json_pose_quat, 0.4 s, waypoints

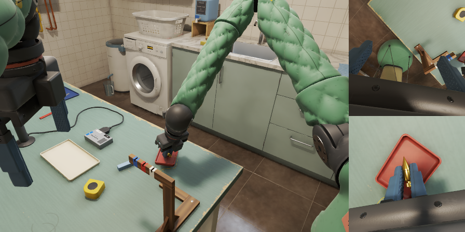R 546 -455 24, 21 -27 -94, -79 -62 0, 12. L 697 -22 398, 0 0 -100, 0 -100 0, 110. Camera 498 247 622, 3 -85 -52, -100 -3 0
{"right": {"position": [0.546, -0.455, 0.024], "rotation": [0.076, 0.886, -0.430, 0.152], "gripper": 0.012}, "left": {"position": [0.697, -0.022, 0.398], "rotation": [0.001, -1.000, 0.000, 0.000], "gripper": 0.110}}

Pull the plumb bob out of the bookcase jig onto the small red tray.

{"right": {"position": [0.546, -0.454, 0.017], "rotation": [0.077, 0.885, -0.430, 0.157], "gripper": 0.000}}
